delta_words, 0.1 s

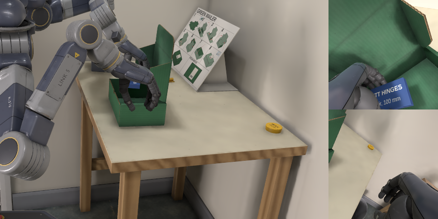R -24 417 981, 17 98 5, 94 -17 29, 25, tips 15 27 124, 21 66 125, 4 66 125, -13 67 122, -28 69 109. L -59 482 1351, -1 100 0, -96 -1 -26, 49, tips 15 -12 125, 21 -73 125, 4 -78 125, -12 -83 122, -28 -90 109. Base. Camera 1389, 4 40 92, 100 -9 0

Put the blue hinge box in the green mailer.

R right 0t500500500i500500500r500500500l500500500 L right 5 away 2 tipaway 0 close 15t500479497i499513497m499506499r500501500l500500500 B500500500
